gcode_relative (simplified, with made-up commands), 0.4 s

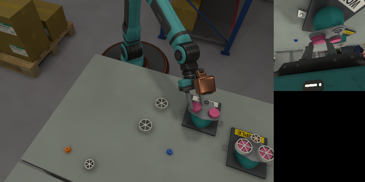R 707 364 95, 65 30 -69, -41 91 0, 42. Camera 1244 164 884, -59 -6 -80, -11 99 0

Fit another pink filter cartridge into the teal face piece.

G91 G1 X0.3 Y-0.1 Z-3.4 A0.0 B0.0 C0.0 S32.7
